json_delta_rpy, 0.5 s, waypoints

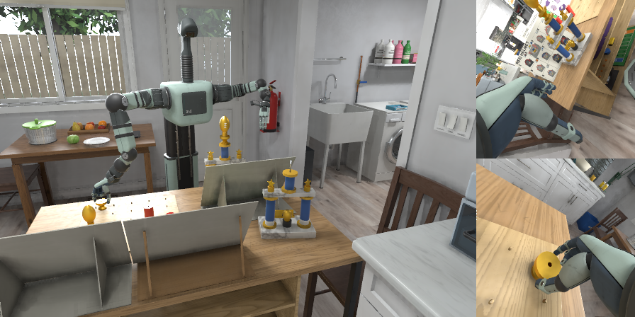R 259 -555 829, 13 -15 -98, -70 -71 2, 36, tips 12 6 104, 13 71 105, 5 36 62, -8 34 56. L 218 400 1048, 0 1 -100, -77 64 0, 81, tips 13 10 103, 18 -89 104, 3 -90 105, -11 -90 102. Base. Camera 1669 -723 1507, -79 51 -34, 55 84 1

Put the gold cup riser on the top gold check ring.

{"right": {"position": {"x": 0.3, "y": 0.5, "z": -2.1}, "rotation": {"roll": 0.0, "pitch": -0.1, "yaw": 0.1}, "grip": 0.31, "thumb": {"thumb_x": -0.1, "thumb_y": 6.0, "thumb_z": 0.0}, "index": {"index_x": 0.0, "index_y": -9.7, "index_z": 0.0}, "middle": {"middle_x": 0.0, "middle_y": -0.2, "middle_z": -0.3}, "ring": {"ring_x": 0.2, "ring_y": 0.0, "ring_z": -0.4}}, "left": {"position": {"x": -0.1, "y": 0.0, "z": 0.0}}, "base": {"forward": 0.0, "left": 0.2, "turn_left": 0.0}}
